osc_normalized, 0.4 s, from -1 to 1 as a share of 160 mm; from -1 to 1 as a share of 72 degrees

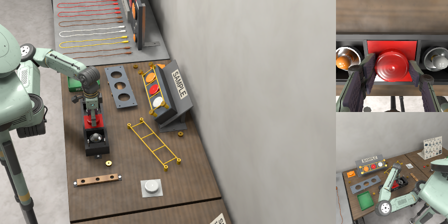R 503 4 72, 0 0 -100, -35 -94 0, 58. Base. Camera -10 -1256 1423, 43 58 -70, 83 -55 6

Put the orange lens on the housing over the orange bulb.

[0.000, 0.000, 0.050, 0.000, 0.000, 0.000, -0.12, 0.000, 0.000, 0.000]
